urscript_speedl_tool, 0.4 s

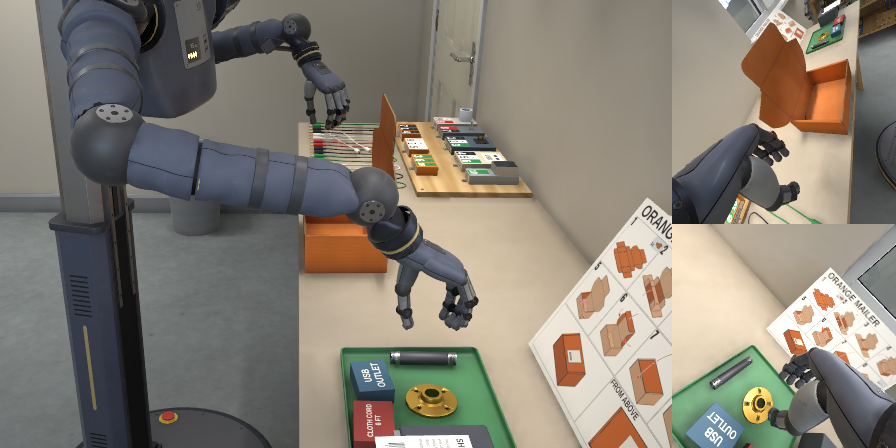R 141 526 903, -1 100 0, 95 1 33, 43, tips 15 18 124, 21 76 125, 4 76 126, -12 77 121, -28 78 110. L -22 468 1687, 0 100 1, -72 0 70, 38, tips 15 -20 124, 21 -74 125, 4 -74 125, -13 -74 122, -27 -76 109. Base. Camera 1505, 1 40 92, 100 -3 0

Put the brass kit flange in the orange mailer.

speedl(in_tool([-0.026, 0.022, 0.129, -0.01, 0.02, 0.21]), a=5) # right
rq_move(140) # right
set_thumb([0.000, 0.000, 0.000]) # right
set_index([0.000, 0.000, 0.000]) # right
set_middle([0.000, 0.000, 0.000]) # right
set_ring([0.000, 0.000, 0.000]) # right
set_little([0.000, 0.000, 0.000]) # right
speedl(in_tool([0.000, 0.000, 0.000, 0.00, 0.00, 0.00]), a=5) # left
rq_move(154) # left
set_thumb([0.000, 0.000, 0.000]) # left
set_index([0.000, 0.000, 0.000]) # left
set_middle([0.000, 0.000, 0.000]) # left
set_ring([0.000, 0.000, 0.000]) # left
set_little([0.000, 0.000, 0.000]) # left
set_base([0.000, 0.000, 0.000])
